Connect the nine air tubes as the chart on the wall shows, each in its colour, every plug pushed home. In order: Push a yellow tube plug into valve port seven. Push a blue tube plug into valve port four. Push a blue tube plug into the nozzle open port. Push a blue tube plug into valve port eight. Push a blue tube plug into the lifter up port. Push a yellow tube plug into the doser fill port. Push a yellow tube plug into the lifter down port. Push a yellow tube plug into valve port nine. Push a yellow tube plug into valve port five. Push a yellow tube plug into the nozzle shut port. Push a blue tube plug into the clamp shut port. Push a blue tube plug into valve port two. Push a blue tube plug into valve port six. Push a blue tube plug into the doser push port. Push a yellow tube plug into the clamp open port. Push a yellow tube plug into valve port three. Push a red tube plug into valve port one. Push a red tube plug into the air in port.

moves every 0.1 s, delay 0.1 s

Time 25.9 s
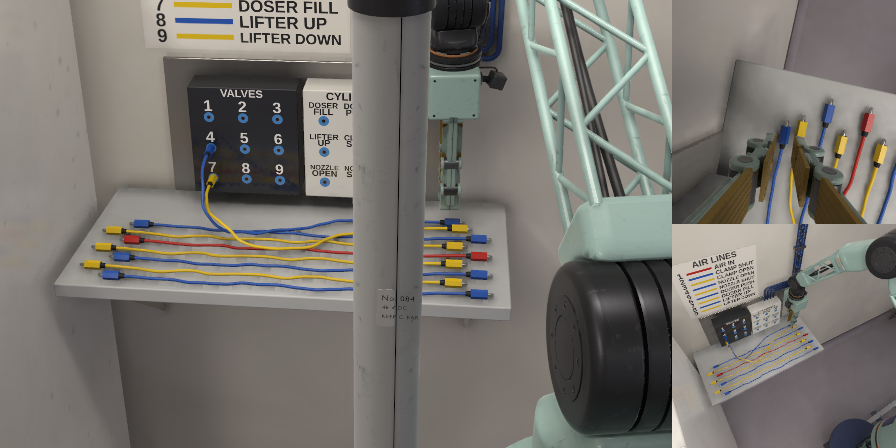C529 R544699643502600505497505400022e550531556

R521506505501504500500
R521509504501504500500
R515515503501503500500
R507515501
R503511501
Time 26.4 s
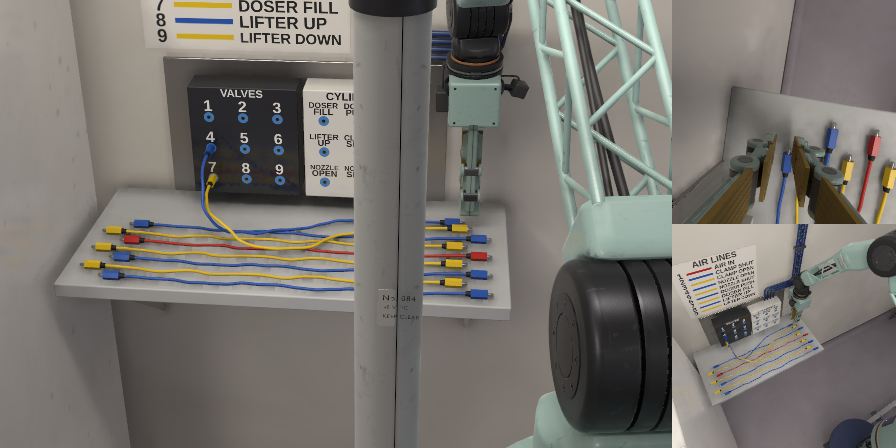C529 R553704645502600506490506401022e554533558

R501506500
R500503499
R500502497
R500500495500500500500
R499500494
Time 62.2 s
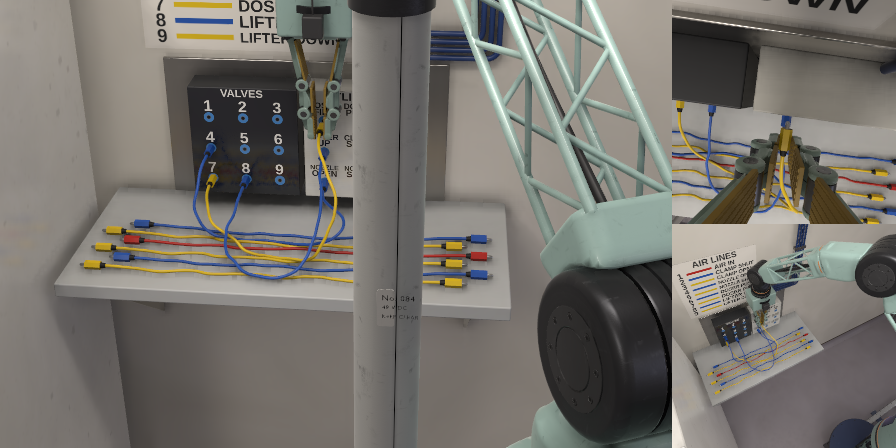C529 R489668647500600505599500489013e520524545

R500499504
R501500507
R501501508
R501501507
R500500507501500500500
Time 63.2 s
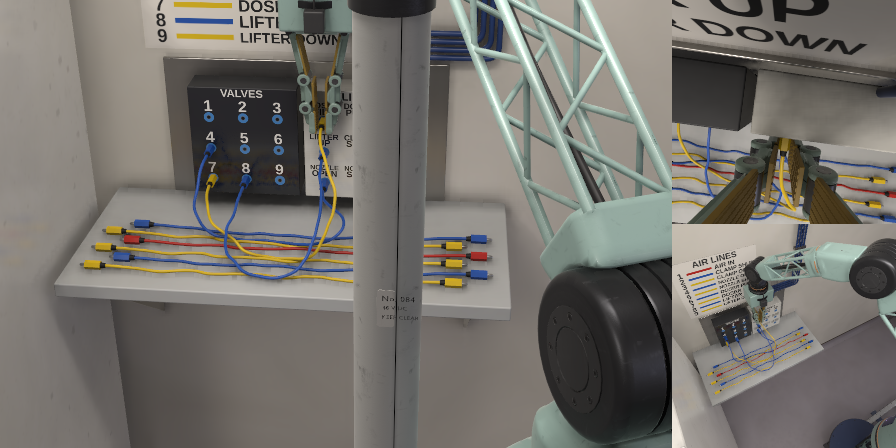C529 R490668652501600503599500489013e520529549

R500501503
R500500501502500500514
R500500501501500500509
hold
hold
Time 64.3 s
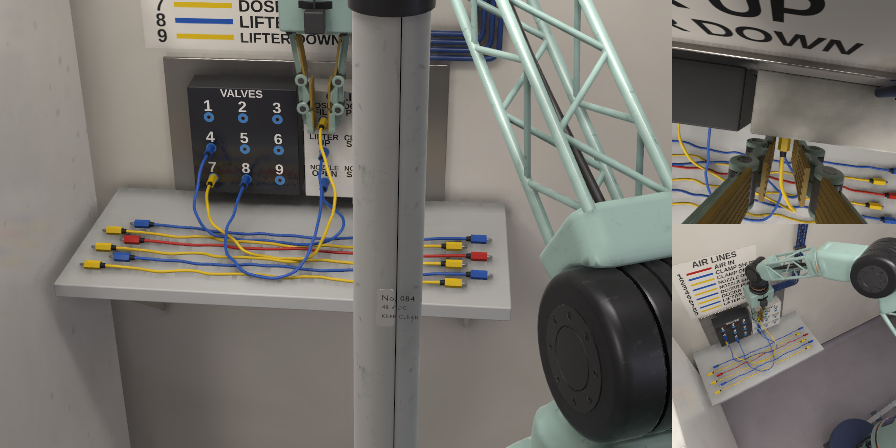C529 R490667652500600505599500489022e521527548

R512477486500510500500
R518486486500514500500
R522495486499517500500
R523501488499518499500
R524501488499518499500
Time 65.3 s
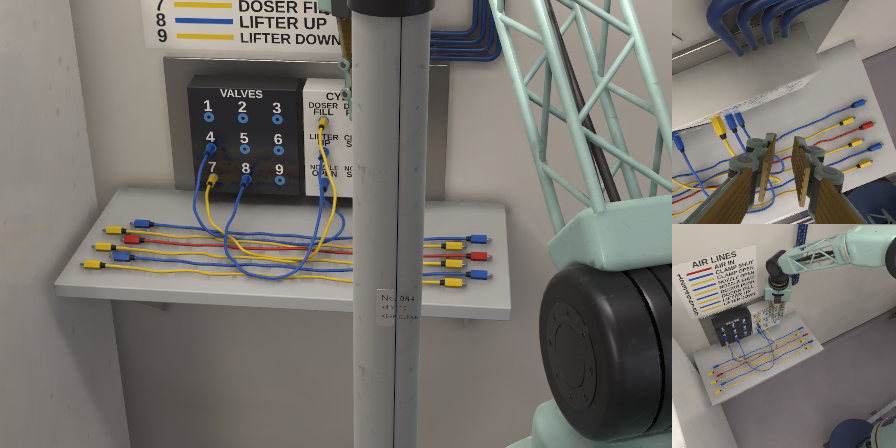C529 R511657637504600506576501435022e532509535

R524501488499518500500
R524499488499518499500
R523500488499518499500
R523503489499518499500
R523507489499518499500
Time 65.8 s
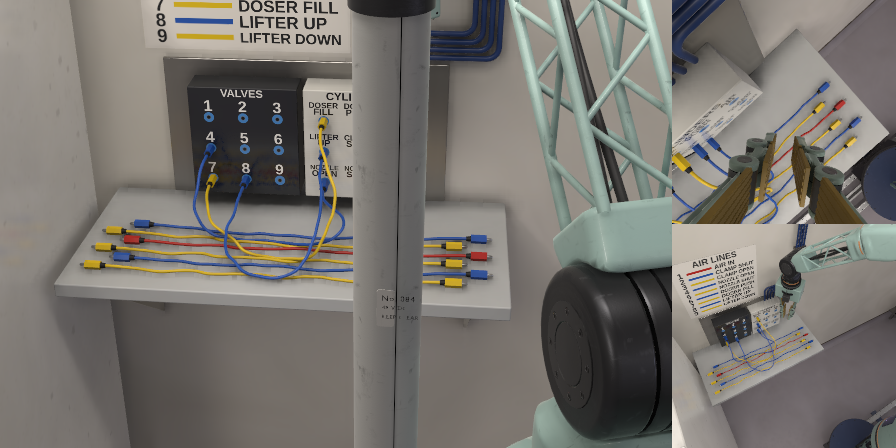C529 R522658630505600504552501414022e538505532

R522516490500518499500
R521528492500518498500
R518540494499517498500
R515548495499516499500
R515551496500515499500
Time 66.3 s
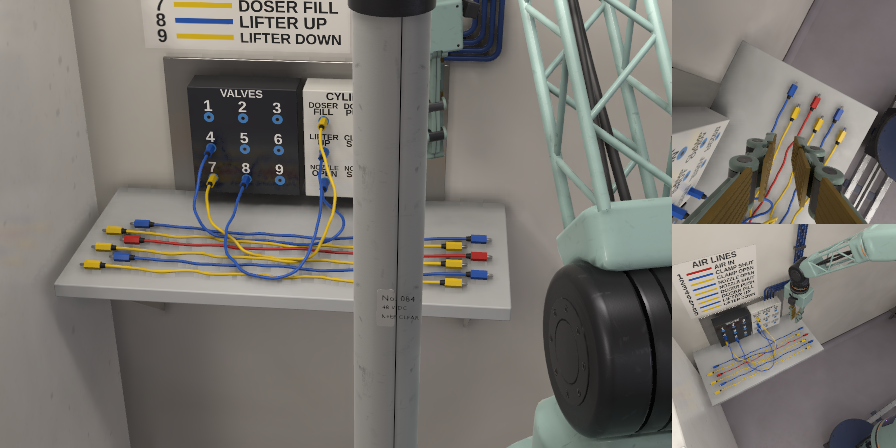C529 R535672625507600501517500401022e542510539

R514548495501515499500
R512542496501513499500
R510535497501510499500
R508525498501507499500
R506516498501505499500
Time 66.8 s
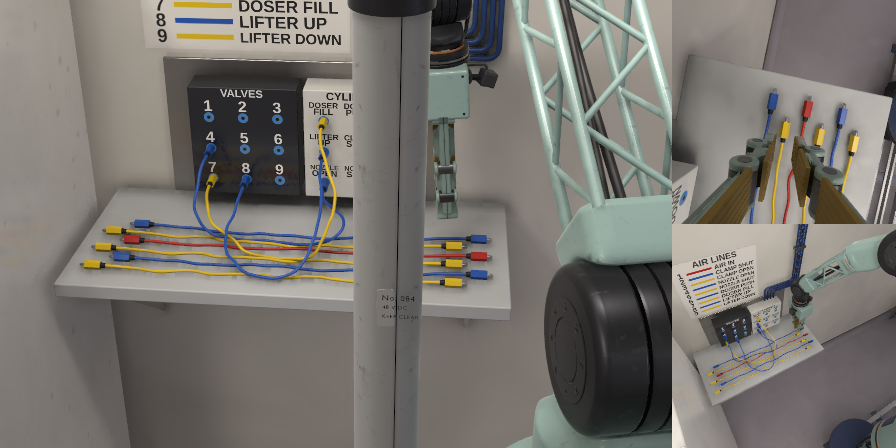C529 R541696623508600499492499400022e544522549

R503508499
hold
hold
hold
R498510501
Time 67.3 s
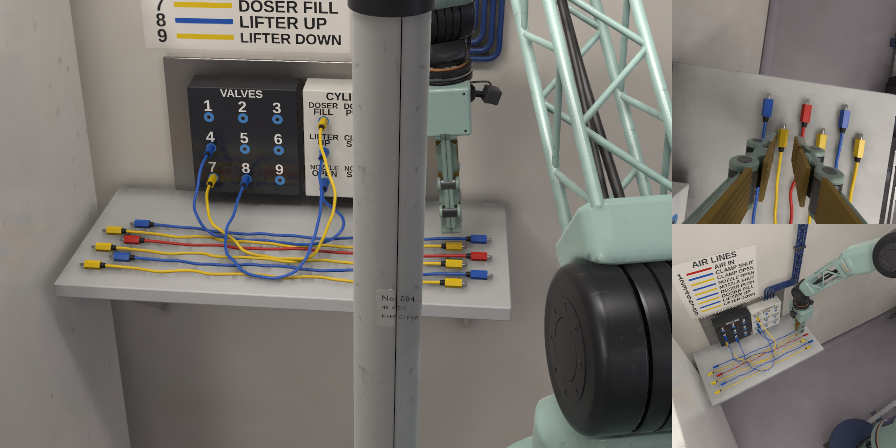C529 R542699623509600499489500401022e544523550

R497519501500499500500
R498522502
R499518501500499500500
R499513500
R499510500
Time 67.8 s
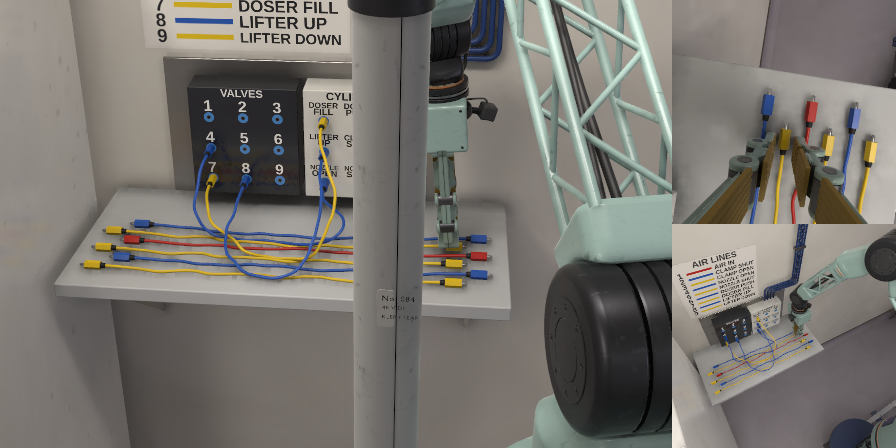C529 R541707623509600499490499400022e543529554

R500505499
R500503500
hold
hold
R500503500500500500490
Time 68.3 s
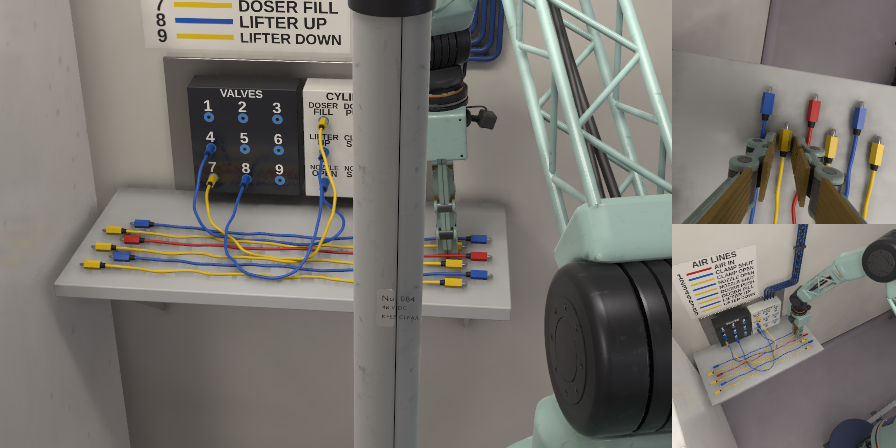C529 R541709623509600499491500400022e543530555

R500503500500500500490
R500503500500500500490
R500502500500500500493
R500502500500500500493
R500502500500500500493
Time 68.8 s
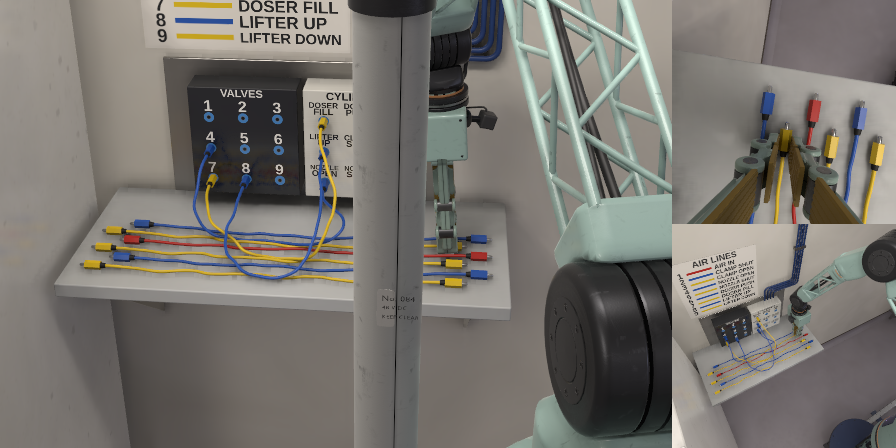C529 R541710623508600499491500400013e543530555

hold
hold
R500492499
R499482498500498500500
R497474497500492500500
R494475499499487500500
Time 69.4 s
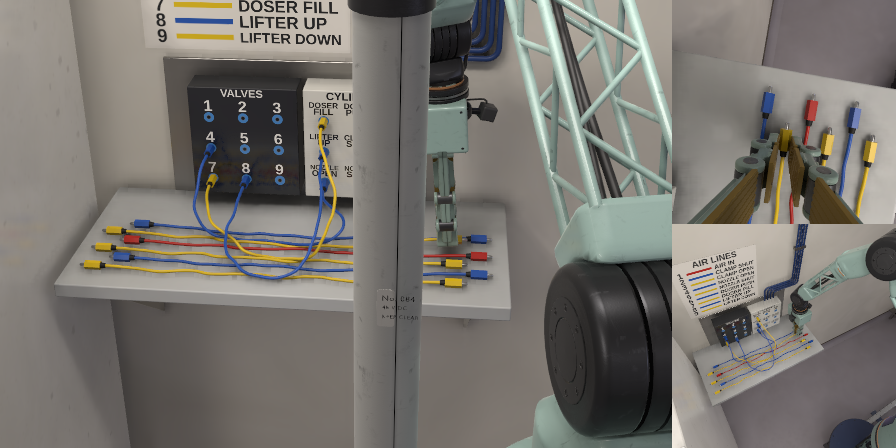C529 R541705623508600500494501400013e543527553

R493482500499484499500
R493488502499482499500
R492491502499482500500
R492491502500482500500
R493490502500482500500
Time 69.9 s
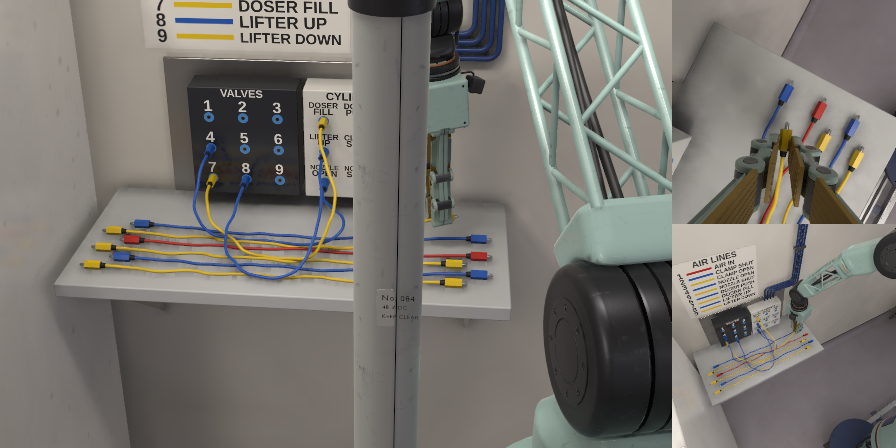C529 R537696623509600502529500404013e541520547

R493490502500482500500
R494490503500482500500
R494491502500482501500
R493491502500482501500
R493492503500482500500
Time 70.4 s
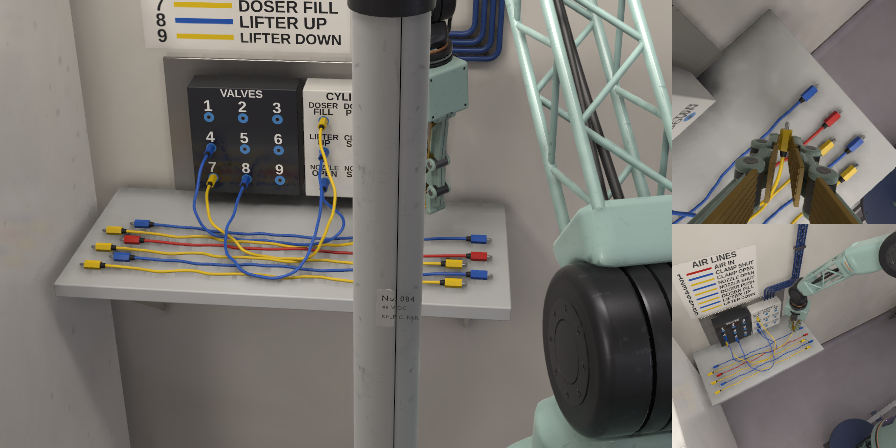C529 R533690625507600506561500420013e540516544

R492492505500481500500
R491494507500481500500
R488496510500482500500
R486499512501482500500
R485502515501482501500
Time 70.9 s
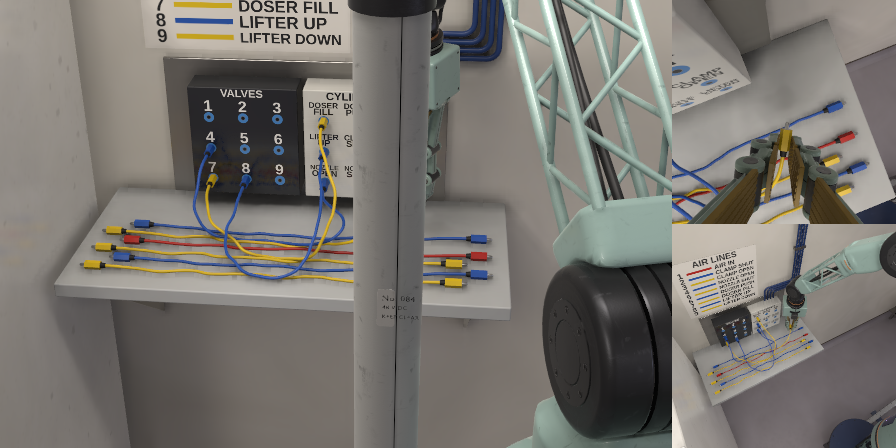C529 R528687629506600507583499444013e538516543

R484504516501482501500
R484506519500482501500
R485509519501483501500
R489512519501484501500
R493515516501487501500
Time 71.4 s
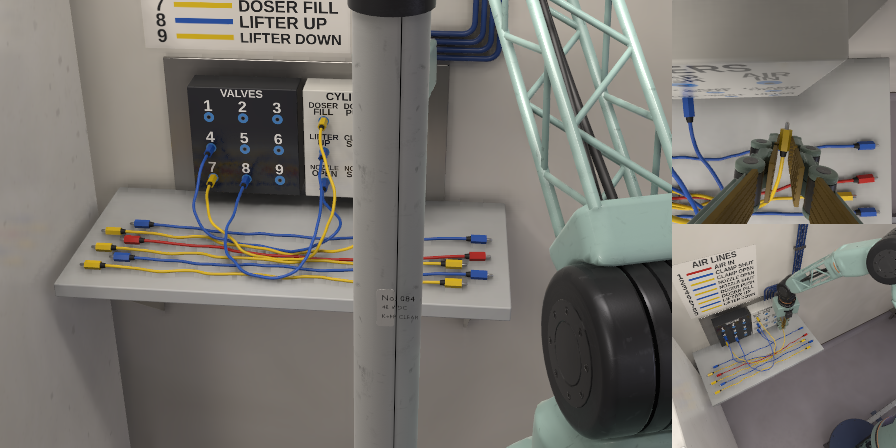C529 R520692639502600508598499478013e534525550

R497514514502491501500
R500513509502494501500
R501506505501497500500
R501502501501499500500
hold
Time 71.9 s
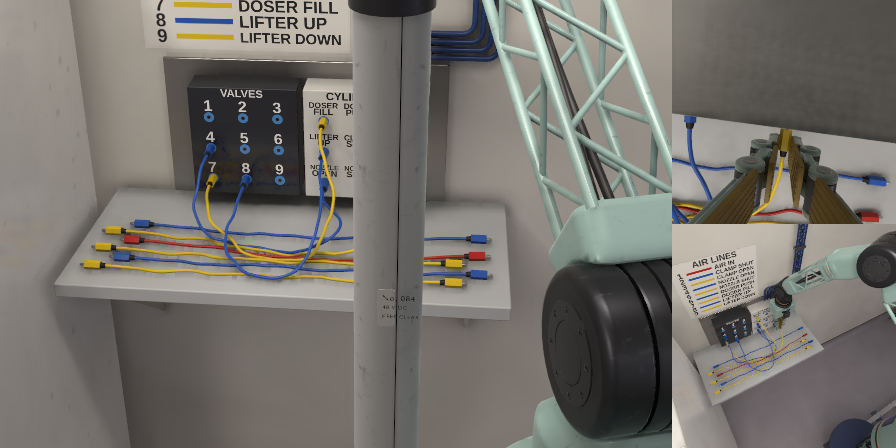C529 R519697644501600509599500488013e534529553

hold
R500500504
R500500507
R501500508
R501501507
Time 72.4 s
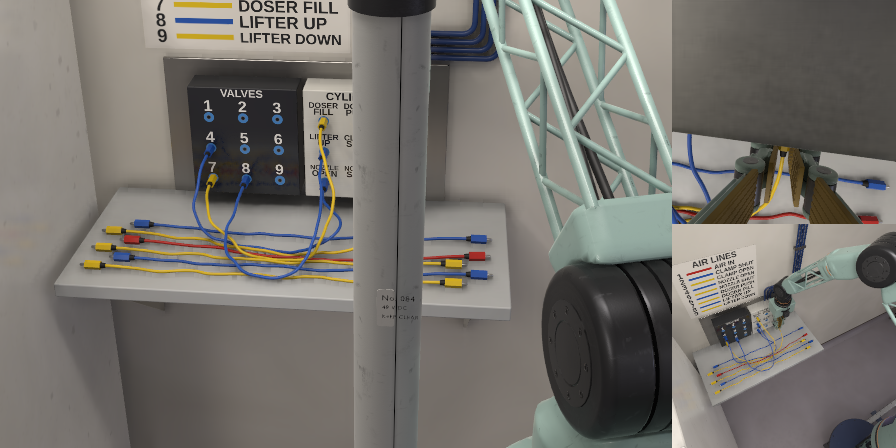C529 R519697645501600509599500488013e534530554

R501500508
R501500509
R501500509
R501500510
hold
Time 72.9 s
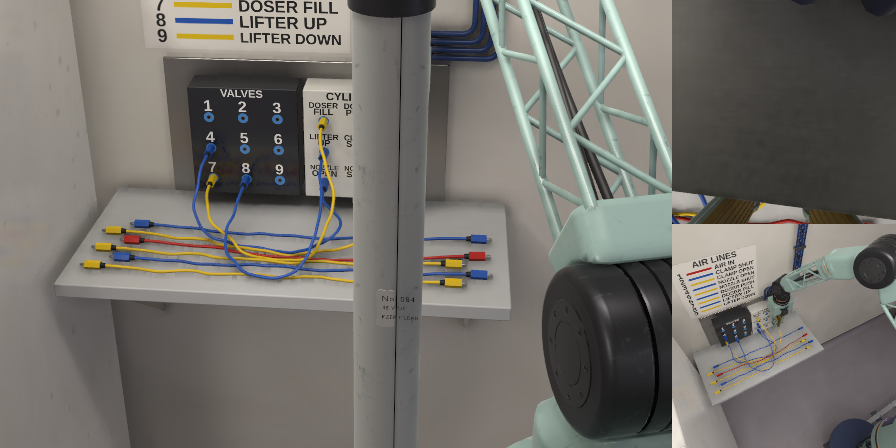C529 R520697649501600509599500488013e535532555

hold
R500501503
R500500501501500500514
R500500501501500500509
hold
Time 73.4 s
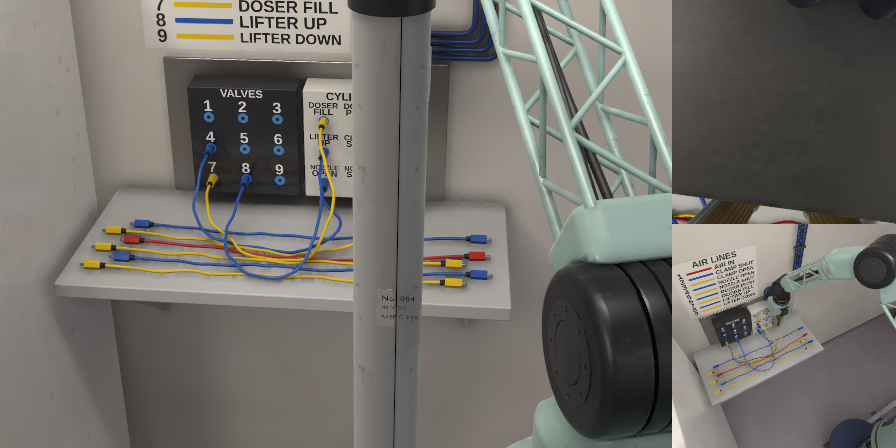C529 R520697649501600509599500489016e535532555

hold
R500500500
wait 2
R500490497
R499479494
R499464490
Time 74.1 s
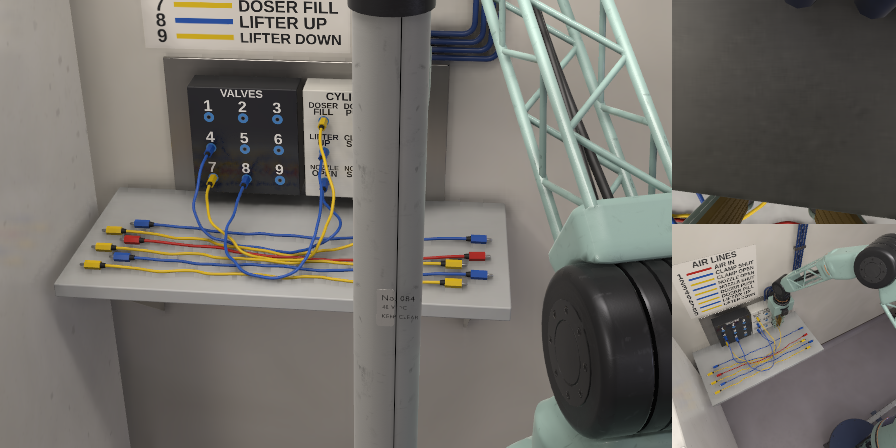C529 R520694648501599510599500488022e535529553

R499456488
R499449487
R498448486
R495450486498499499500
R489453487498497499500
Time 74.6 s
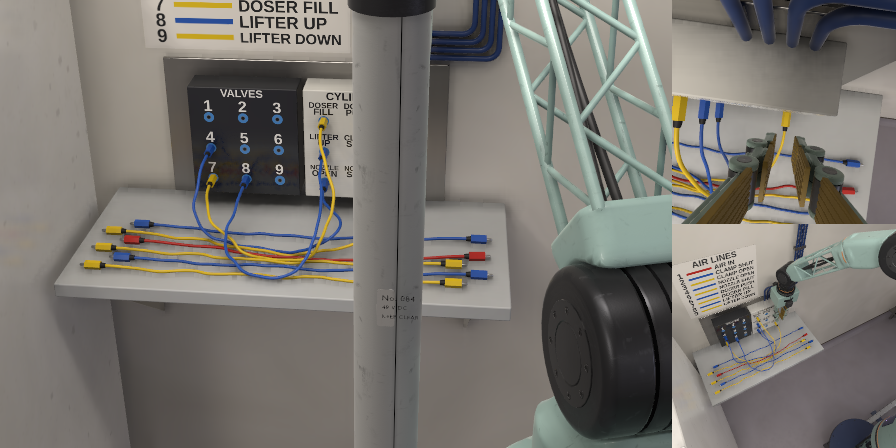C529 R519669641501599511599501489022e536511538

R471470491498491500500
R454489496498486500500
R445501499498484499500
R444501498498483499500
R444500499499483500500
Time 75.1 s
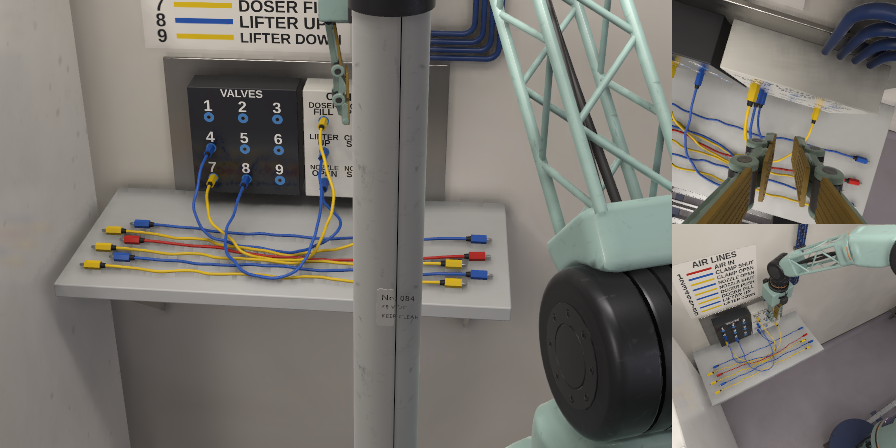C529 R498658638500600509599499510022e525511535

R444501500499483501500
R445501499499483502500
R446501499500484502500
R446501500500484501500
R446500499500483501500
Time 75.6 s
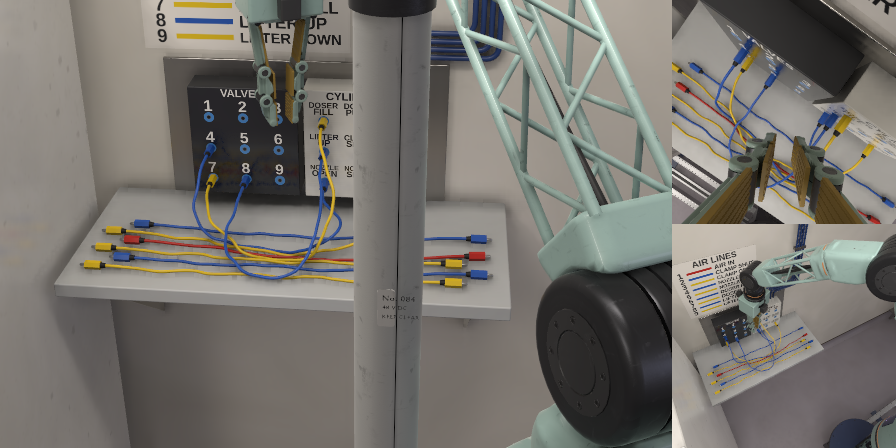C529 R471658639498600507592499538022e512517537

R446501500500483501500
R445501500500484502500
R445501500500484502500
R447501500500484501500
R446501500500483501500
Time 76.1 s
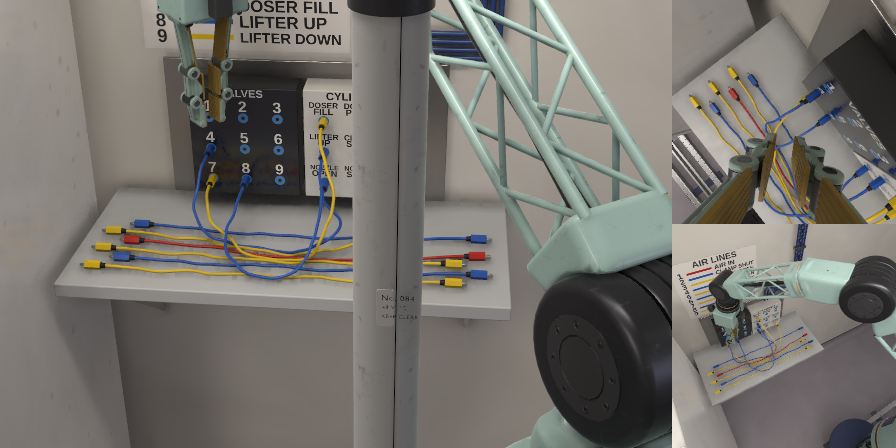C529 R441658639496600505576500565022e496529539

R446506501500483501500
R452516500500483501500
R459529500500482501500
R470542500501483501500
R479549500501484501500
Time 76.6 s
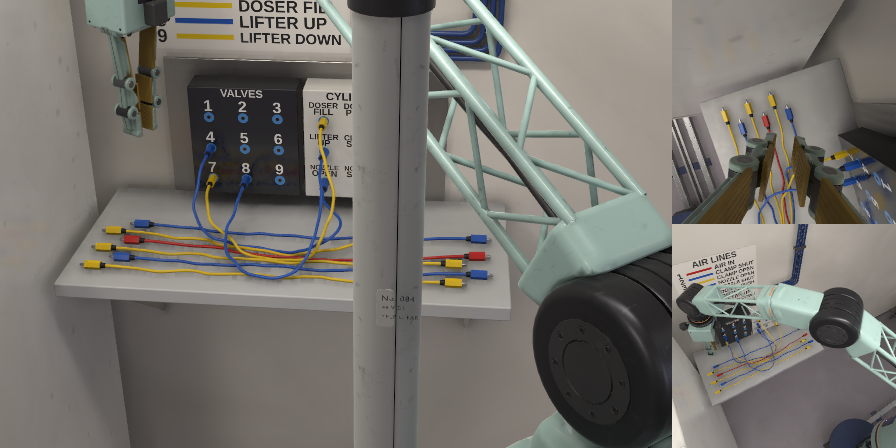C529 R412666640497600502548500588022e478552544

R484552500500484501500
R486552500500485501500
R488546499501487501500
R489537499501489501500
R492527500501492501500
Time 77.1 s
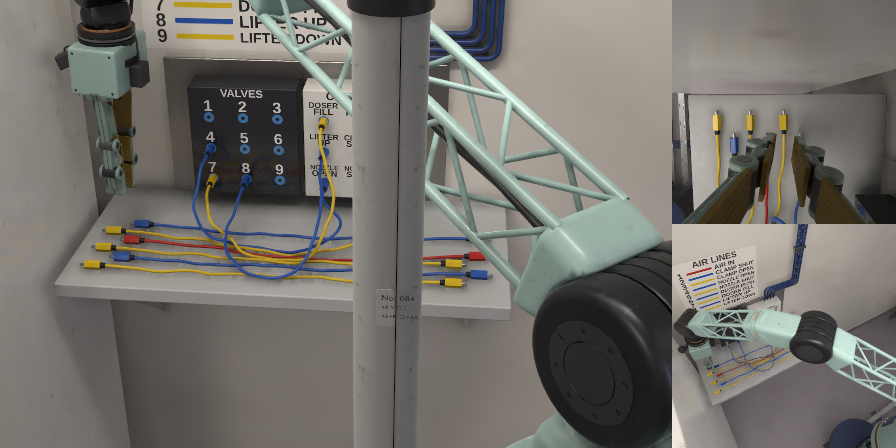C529 R404692639497600500521501598022e470571548

R495520501501495501500
R498508500
R499502500
hold
hold
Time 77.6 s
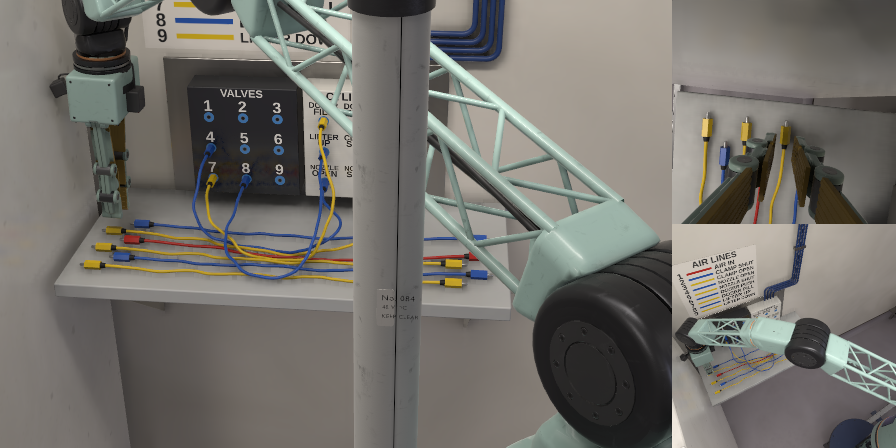C529 R402699639497600500515500599022e469574549

R502510501500498500500
R503519501500496500500
R503523501500497500500
R502518500500498500500
R501512500
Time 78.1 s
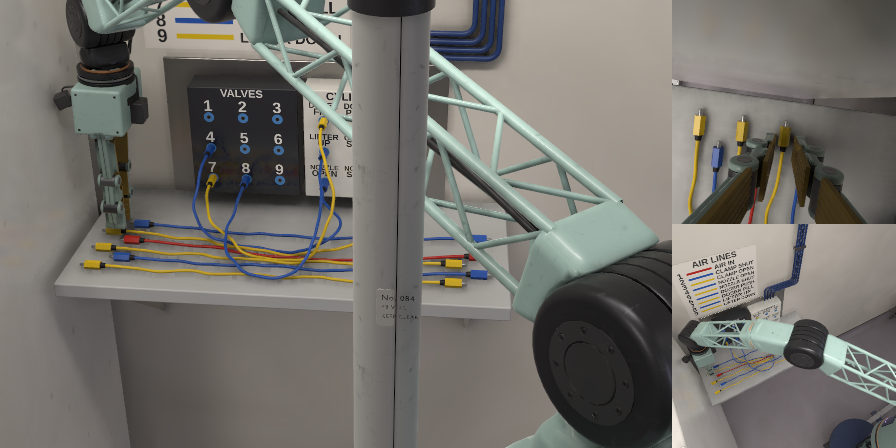C529 R403706639497600500511500599022e469578550

R500509501
R500506500
R500504500
hold
R500502500500499500500
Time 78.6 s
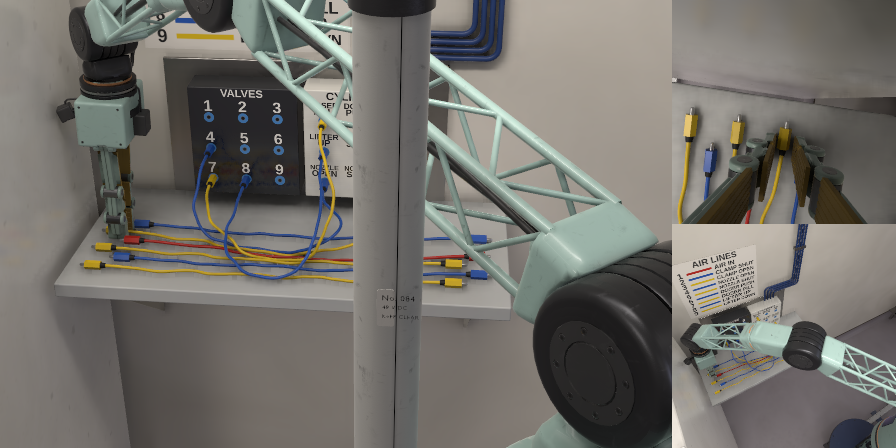C529 R403710640497600500510500599022e469580550

R500502500500499500490
R500502500500500500490
R500502500500500500490
R500502500500500500490
R500501499500500500493
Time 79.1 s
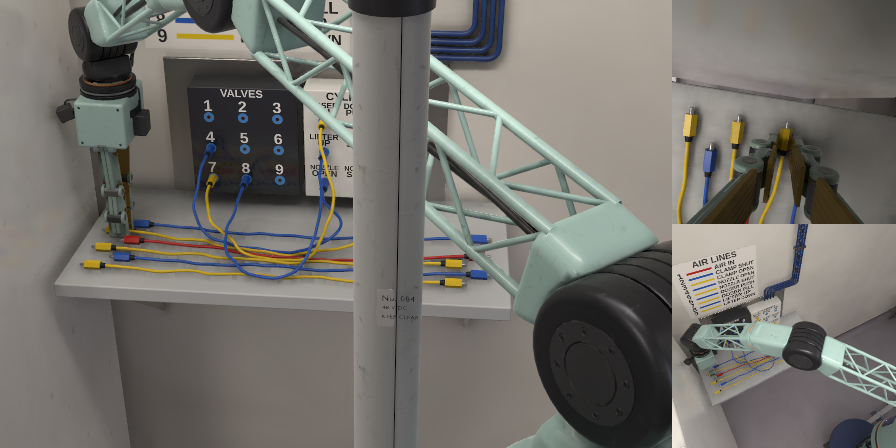C529 R403710640497600500510500600014e469580550

R500501499500500500493
R500501500500500500493
R500501500
hold
hold
R500492499
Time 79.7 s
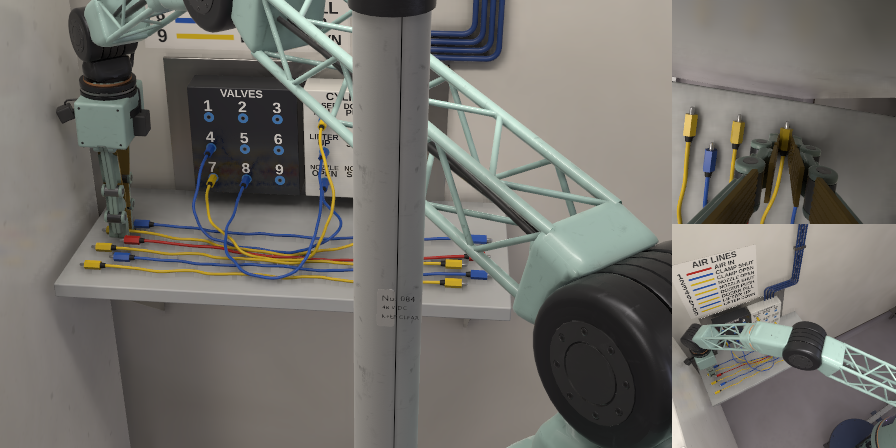C529 R403710640497600500510500600013e469580550

R501481498500501500500
R504469498500506500500
R508464499500512500500
R512467500499515500500
R513471501499517500500
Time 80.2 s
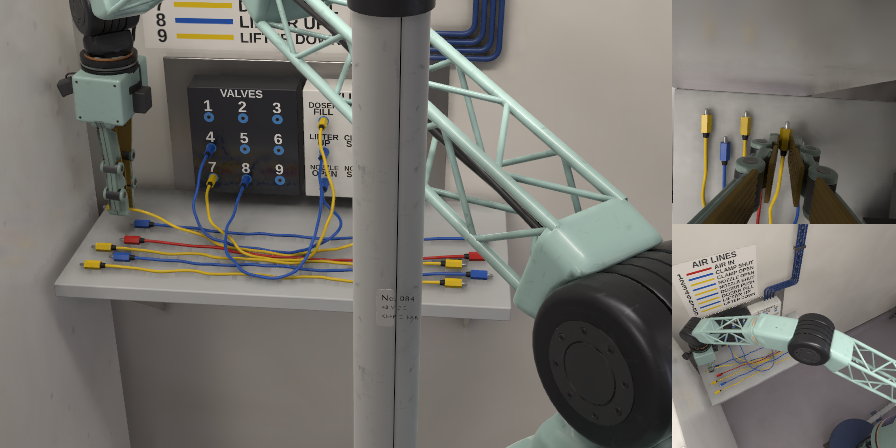C529 R406695639496600502525499597013e472566547

R513475501499518500500
R513475501499518500500
R513474502499518500500
R513475502499518500500
R514476501500517499500
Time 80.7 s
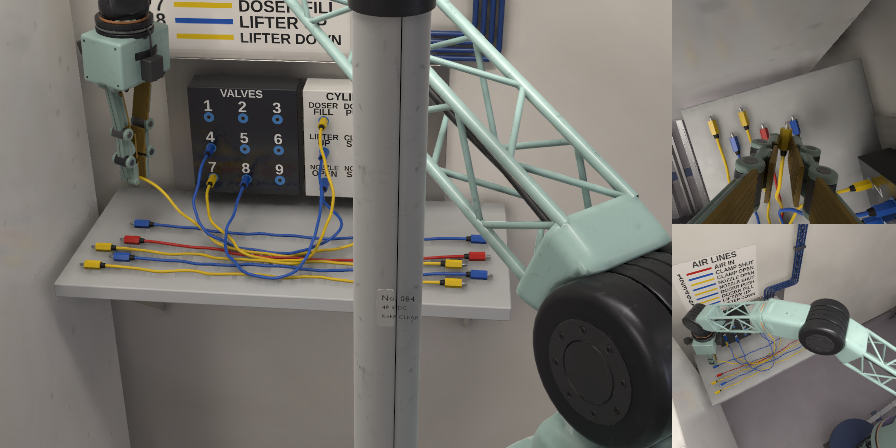C529 R413681639495600503557500582013e478554545

R516477501500517499500
R521482502499518499500
R527487504499518500500
R534493504499518500500
R540496505500518500500
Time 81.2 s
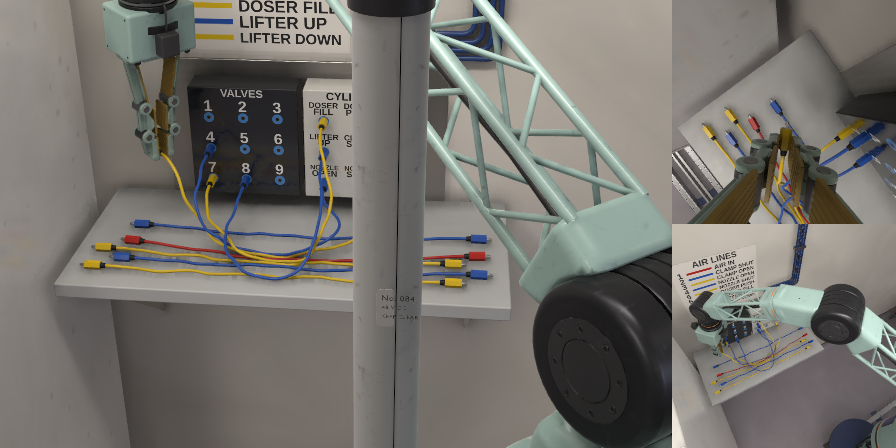C529 R426673640496600504581500558013e486543543

R542499505500518499500
R542499505499517499500
R541500505499517499500
R542500505499518499500
R542499505500518499500
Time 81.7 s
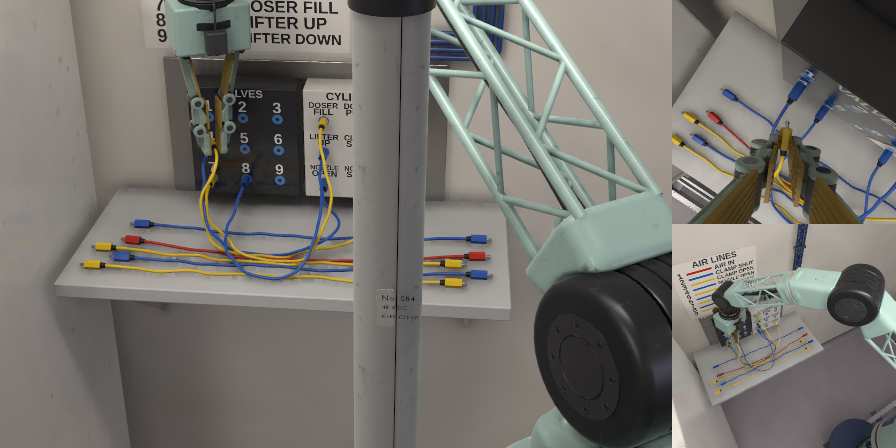C529 R449672643497600505596501527013e499534544

R542500505500518498500
R540505506499518498500
R535513507499516499500
R523529509500512499500
R509542509500509499500
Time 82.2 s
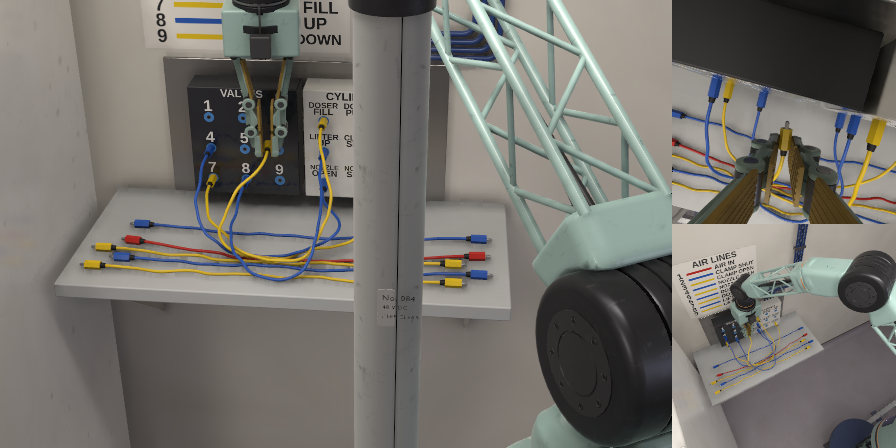C529 R469679646499600505600501496013e508534548

R501544509501506499500
R500537507501504499500
R500525504
R499518503502501500500
R499508502
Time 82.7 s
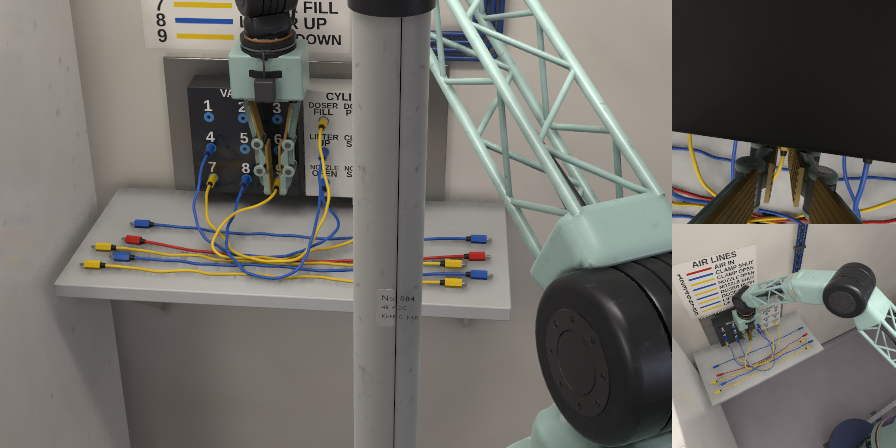C529 R470697649501600505599500489013e506545555

R499501500
hold
hold
R500500503
R500500506
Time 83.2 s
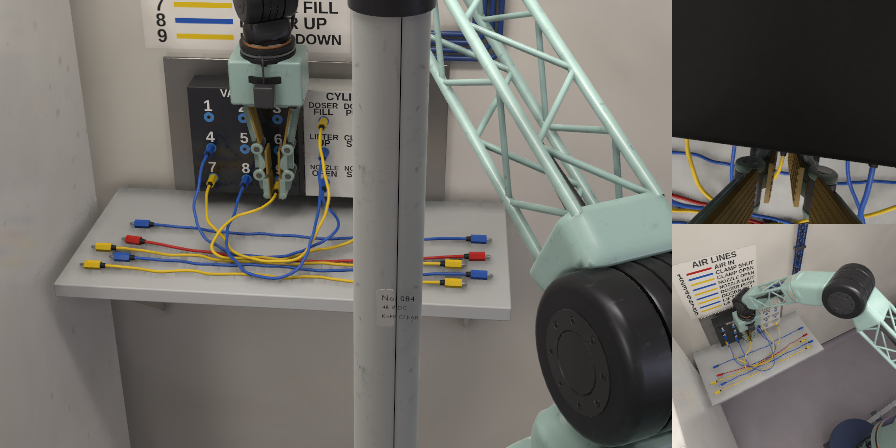C529 R469697650501600506599500489013e506546555

R500501508
R501501508
R501500507
R501500508
R501500509
